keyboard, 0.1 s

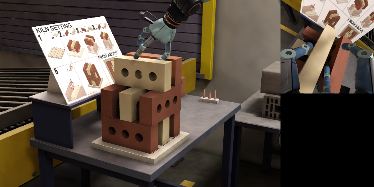R 15 288 1466, -56 74 37, 51 -4 86, 90, tips 0 -52 147, 44 27 146, -49 27 146. Base. Camera 633, 0 29 96, 100 0 0

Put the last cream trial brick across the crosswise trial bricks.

> d2 r11 w14 x4 middle 1 -1 0
